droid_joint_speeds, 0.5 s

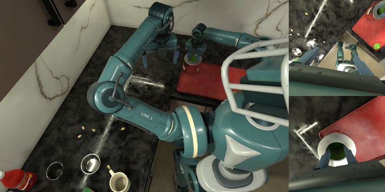R joints 96 -2 -107 45 -73 82 -93, 581 3 103, 1 0 -100, -65 -76 0, 44. L joints -11 132 46 107 -41 101 -137, 326 259 394, 0 0 -100, 0 -100 0, 110. Torso joints 396. Base. Camera -166 356 927, 54 -2 -84, -14 -99 -7

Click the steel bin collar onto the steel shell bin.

[-0.05, -0.01, -0.02, -0.02, -0.02, -0.04, -0.01, 0.53, -0.01, 0.00, 0.00, -0.01, 0.00, 0.00, 0.00, 0.00, 0.000, 0.000, 0.000, 0.000]
